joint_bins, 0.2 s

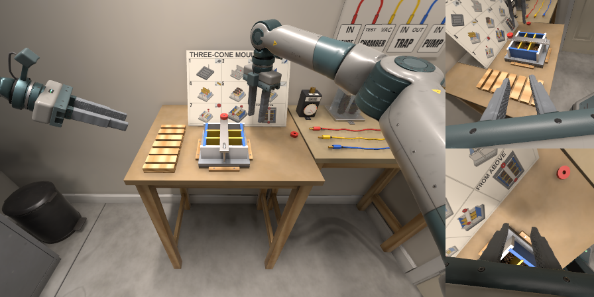R joints 100 16 -90 59 -83 97 100, 755 -121 98, 0 -1 -100, -84 -55 0, 46. L joints 106 75 -95 112 -53 50 -37, 589 281 177, 35 -74 -57, -90 -43 0, 40. Torso joints 584. Base. Head 0 40. Camera 140 2 458, 76 0 -65, 0 -100 0

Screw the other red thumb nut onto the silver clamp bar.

127 143 130 135 125 129 45 92 128 128 128 128 128 128 128 80 128 128 128 128 128 128
